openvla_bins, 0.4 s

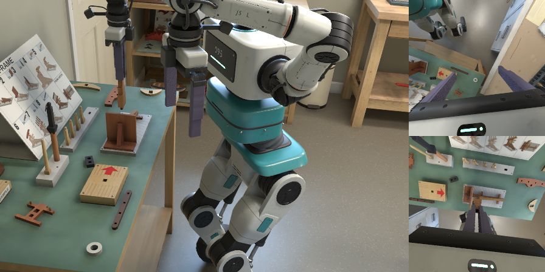R -266 -195 1429, -6 84 54, 11 -53 84, 9. L -49 -46 978, -6 84 53, 42 50 -76, 128. Base. Camera 864, 6 -84 -53

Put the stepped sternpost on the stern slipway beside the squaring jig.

128 167 151 128 128 128 0 128 128 128 128 128 128 255 128 128 128
